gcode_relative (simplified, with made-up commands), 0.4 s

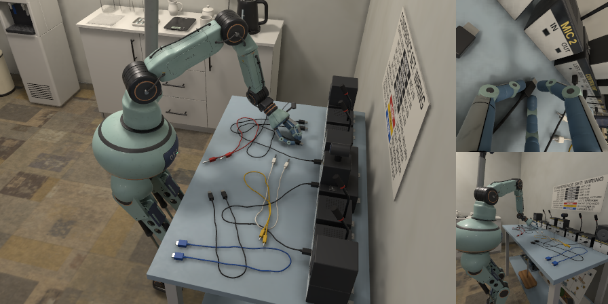R 538 221 21, 75 -33 -58, -8 -91 41, 23, tips 0 -21 146, 16 9 146, -16 10 145. Base. Camera 596 -1158 1027, -20 76 -62, 97 25 0

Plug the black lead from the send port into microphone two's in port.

G91 G1 X0.5 Y0.1 Z-6.0 A0.0 B0.0 C0.0 S26.5
M100 (thumb) 0.0 -1.1 1.0
M100 (index) 3.1 1.2 1.7
M100 (middle) -3.1 1.7 1.5
